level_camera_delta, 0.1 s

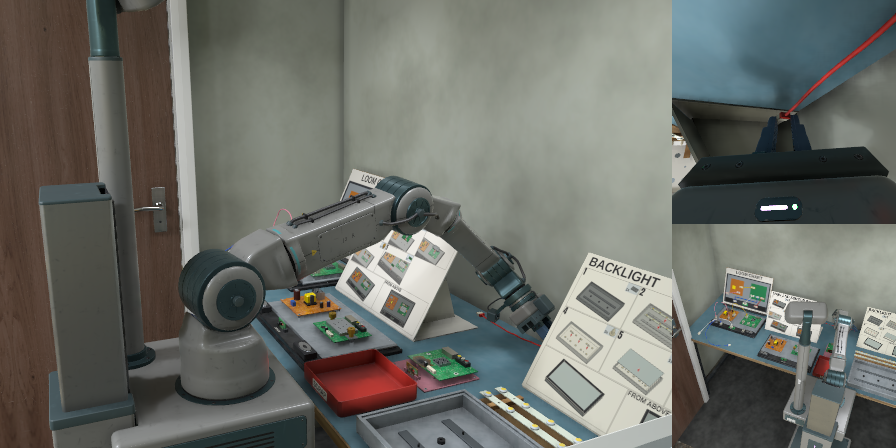R 487 570 1252, 58 68 -45, 61 0 79, 19. Base. Camera 1431, 0 23 97, 100 0 0

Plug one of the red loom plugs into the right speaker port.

R500490505501479501481 B500500500
